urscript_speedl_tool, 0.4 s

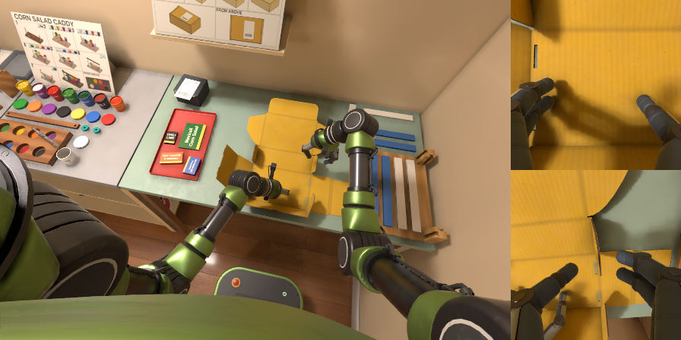R 226 777 459, 2 100 7, 98 0 -21, 45, tips 0 -30 145, 12 32 146, -12 32 146. L 57 870 382, 9 90 43, 96 4 -29, 99, tips 0 59 145, 12 -57 147, -12 -58 146. Base. Camera 891, 0 89 46, 100 0 0

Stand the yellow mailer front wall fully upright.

speedl(in_tool([0.004, 0.000, 0.082, 0.00, 0.00, 0.00]), a=5) # right
rq_move(197) # right
set_thumb([0.000, 0.032, -0.007]) # right
set_index([0.000, -0.024, -0.003]) # right
set_middle([0.000, -0.024, -0.003]) # right
speedl(in_tool([0.000, 0.000, 0.000, 0.00, 0.00, 0.00]), a=5) # left
rq_move(58) # left
set_thumb([0.000, 0.000, 0.000]) # left
set_index([0.000, 0.000, 0.000]) # left
set_middle([0.000, 0.000, 0.000]) # left
set_base([0.000, 0.000, 0.000])
